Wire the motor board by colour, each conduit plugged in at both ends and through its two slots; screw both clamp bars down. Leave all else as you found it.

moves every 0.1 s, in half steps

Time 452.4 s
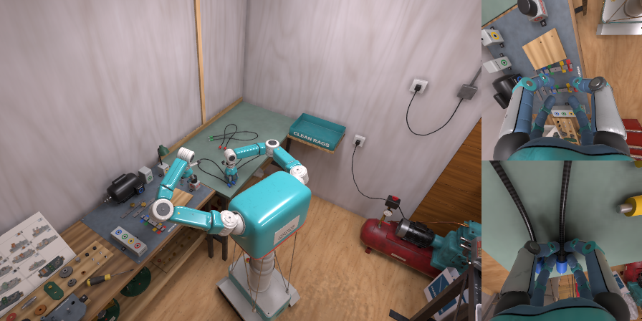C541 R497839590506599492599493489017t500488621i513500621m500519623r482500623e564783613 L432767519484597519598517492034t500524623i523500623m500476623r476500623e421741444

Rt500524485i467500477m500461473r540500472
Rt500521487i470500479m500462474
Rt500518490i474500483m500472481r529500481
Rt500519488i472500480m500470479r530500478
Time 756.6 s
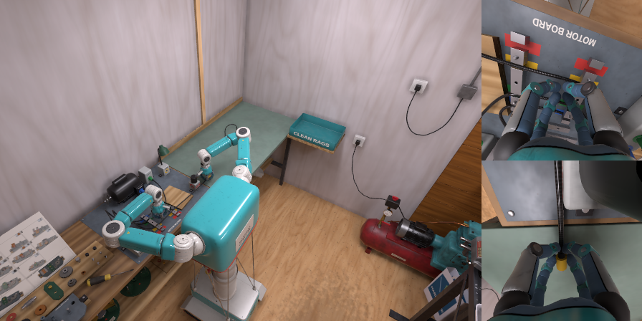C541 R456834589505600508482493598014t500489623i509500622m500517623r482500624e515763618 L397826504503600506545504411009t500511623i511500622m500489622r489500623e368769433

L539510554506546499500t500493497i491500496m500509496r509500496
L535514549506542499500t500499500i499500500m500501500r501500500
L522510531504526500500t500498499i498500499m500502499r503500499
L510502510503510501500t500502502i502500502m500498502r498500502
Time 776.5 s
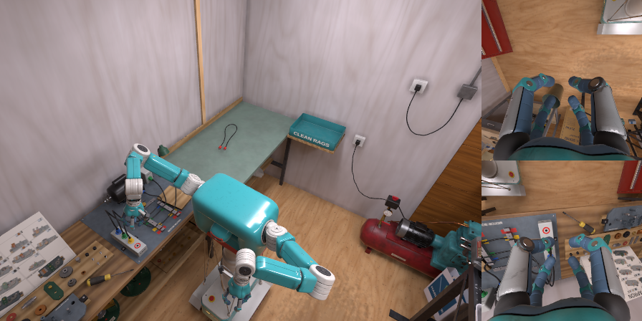C541 R385768445484597481403482486034t500476623i524500623m500524623r477500623e377729524 L504768361486597480483518597033t500523624i524500623m500476623r476500624e579742368

hold
hold
hold
hold
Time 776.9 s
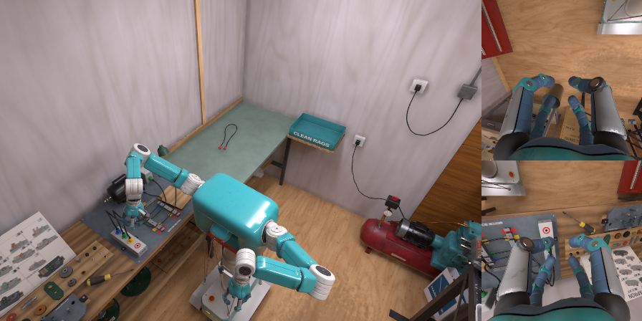C541 R385768445484597481403482486034t500476623i524500623m500524623r477500623e377729524 L504768361486597480483518597033t500523624i524500623m500476623r476500624e579742368

hold
hold
B500500498
B499500494
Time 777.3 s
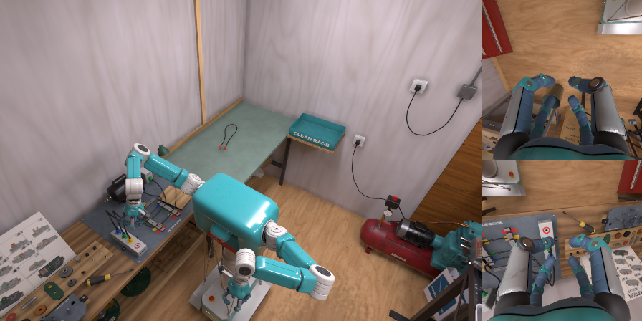C541 R385768445484597481403482486034t500476623i524500623m500524623r477500623e377729524 L503768361485597480484518597033t500523624i524500623m500476623r476500624e578742368

B499500491
B499499492
B500500501
B500500498
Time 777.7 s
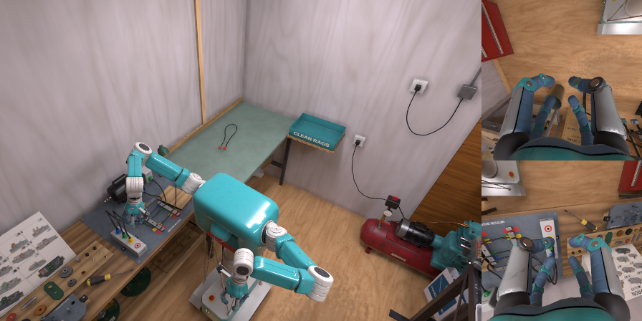C541 R385768448484597482402482488034t500476623i524500623m500524623r477500623e379729527 L502768361485597480485518597033t500523624i524500623m500476623r476500624e577742367

B500500488
B500499473
R501498504 L500498503 B500499459
L498498501 B500498448
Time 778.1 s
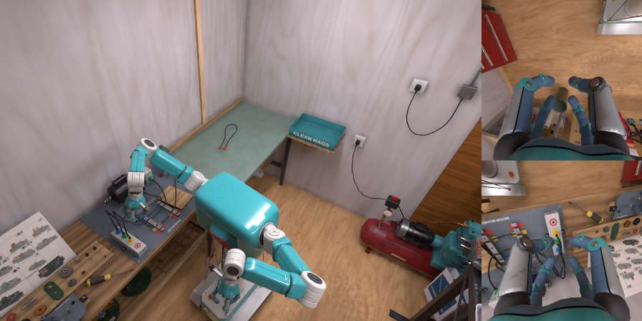C541 R383768458482597483402481497034t500476623i524500623m500524623r477500623e383729535 L491768361483597482494518598033t500523624i524500623m500476623r476500624e568742361

L497498500 B500496439
R499498501 B501495431
L499498501 B501493428
B501491427
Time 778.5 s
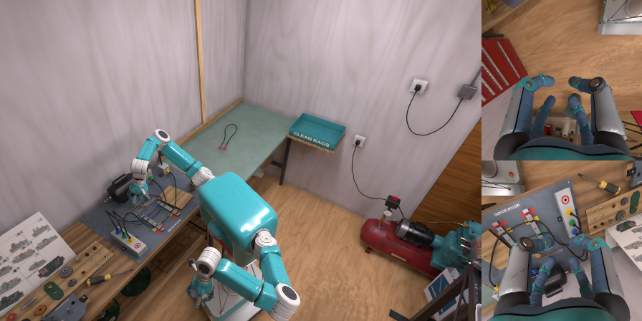C541 R381768482479597487403482518034t500476623i524500623m500524623r477500623e396730557 L466768365480597486515518597033t500523624i524500623m500476623r476500624e543742349

B500489427
B500486430
B501484433
B502482438
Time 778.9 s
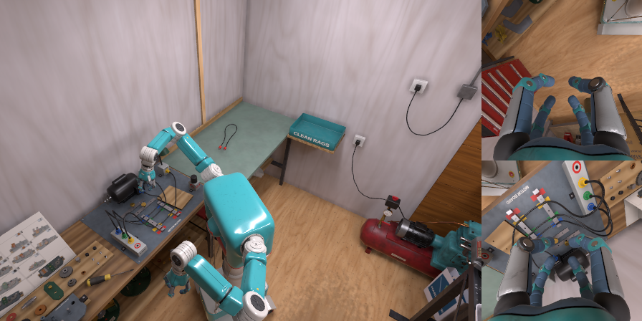C541 R385768507477597492409481537034t500476623i524500623m500524623r477500623e415730577 L444768374477597490535518592033t500523624i524500623m500476623r476500624e515742343

B503480448
B503478460
B503477476
R501498498 L503496499 B502476488
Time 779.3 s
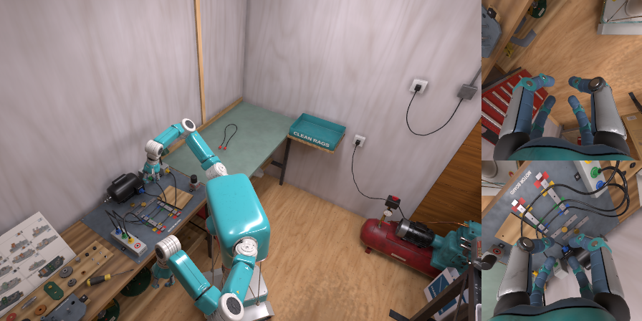C541 R387768518476597494414482547034t500476623i524500623m500524623r477500623e428730586 L431768380477597493545518588033t500523624i524500623m500476623r476500624e496742341

B500475497
L506496500 B493475505
R504496499 B482475511
L508496501 B470478503
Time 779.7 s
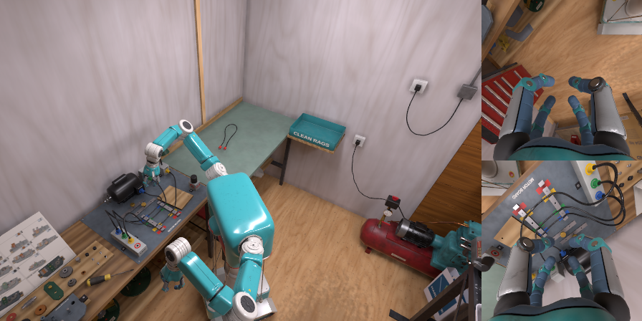C541 R388768513477597493411482542034t500476623i524500623m500524623r477500623e426730584 L441768377477597491539517590033t500523624i524500623m500476623r476500624e508742343

B460479506
B451481514
B445483520
L503498499 B439485525
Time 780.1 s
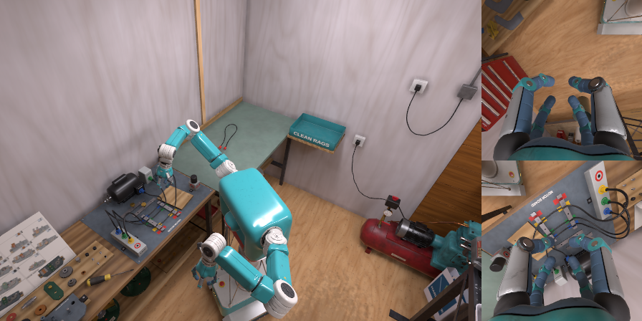C541 R408768509478597490407482531034t500476623i524500623m500524623r477500623e434729584 L477768382478597489528518594033t500523624i524500623m500476623r476500624e542742353

B436487527
R500498500 B436490527
B438493527
B441494527
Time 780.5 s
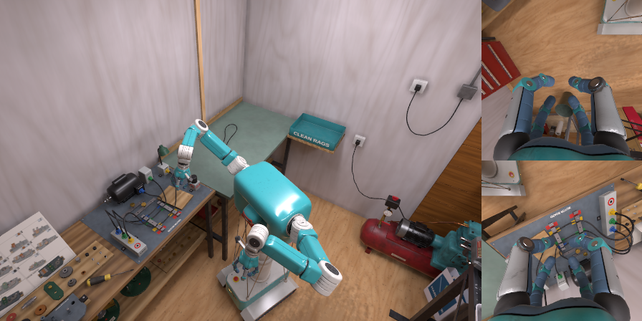C541 R431768508479597487403481518034t500476623i524500623m500524623r477500623e446729585 L517768391480597486515518597033t500523624i524500623m500476623r476500624e585743372

L500498500 B446496525
B454498521
B463499518
R498498499 B474500513
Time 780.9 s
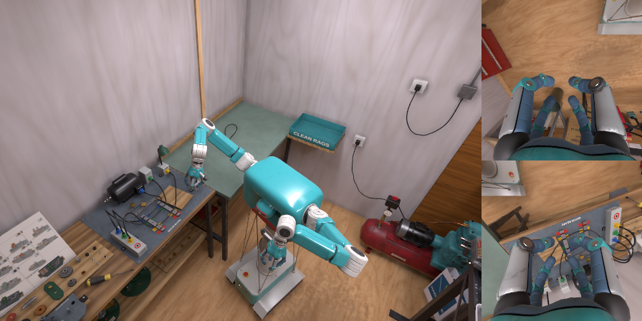C541 R447768509480597485402481509034t500476623i524500623m500524623r477500623e456729588 L543768400481597484506518598033t500523624i524500623m500476623r476500624e615743389

B485500505
R496500499
hold
L498498499
